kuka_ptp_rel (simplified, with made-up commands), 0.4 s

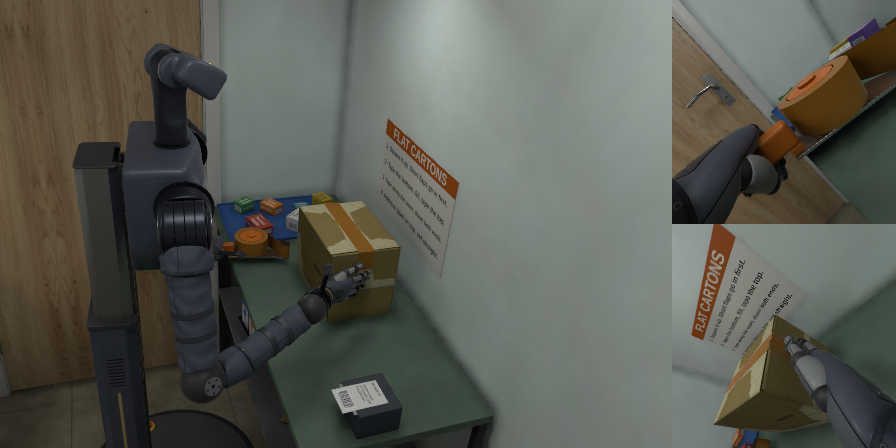R joints 1 22 -28 111 68 -30 53, 454 20 200, -3 100 -3, 97 2 -25, 29, tips 56 104 74, 27 143 97, 5 151 105, -18 145 98, -40 125 83. L joints -47 12 -8 119 -60 -83 109, 172 398 -3, 8 41 -91, -17 -89 -42, 0, tips 15 -57 112, 20 -39 78, 5 -34 76, -8 -29 73, -19 -29 73. Torso joints 769. Base. Camera 71 -1348 1153, 23 83 -50, 97 -22 8

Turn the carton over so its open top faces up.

R: PTP_REL {A1 -0.01, A2 0.07, A3 -0.02, A4 -0.10, A5 0.25, A6 0.10, A7 -0.21}
R: GRIP(28.7)
L: PTP_REL {A1 2.10, A2 1.44, A3 -2.54, A4 -5.13, A5 -0.61, A6 -0.70, A7 4.79}
